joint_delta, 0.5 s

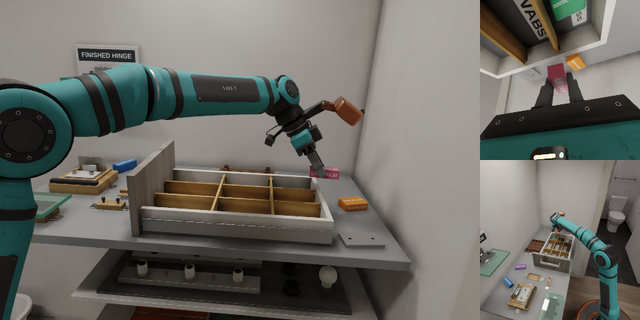R joints 39 15 79 -30 68 62, 631 -598 123, -5 -56 -83, 100 -8 0, 25. Base. Camera -139 -471 398, 94 11 -32, 13 -99 3

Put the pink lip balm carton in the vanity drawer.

R529371687520404433498 B500500500
